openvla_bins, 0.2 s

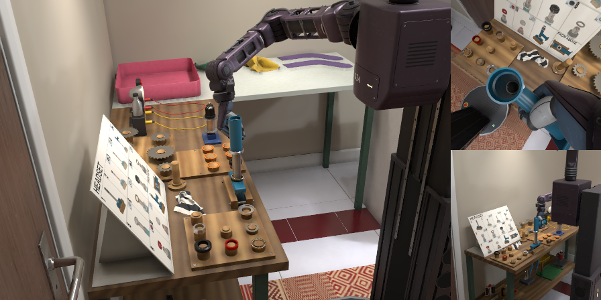R 49 -43 1330, 74 63 21, -67 73 16, 0, tips 13 37 101, 18 42 104, 4 36 101, -10 39 102, -23 40 91. Base. Camera 1557, -4 -89 -46

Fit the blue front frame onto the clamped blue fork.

129 148 139 128 128 128 1 128 128 128 128 128 128 128 128 128 128 128 128 128 128 128 128 128 128
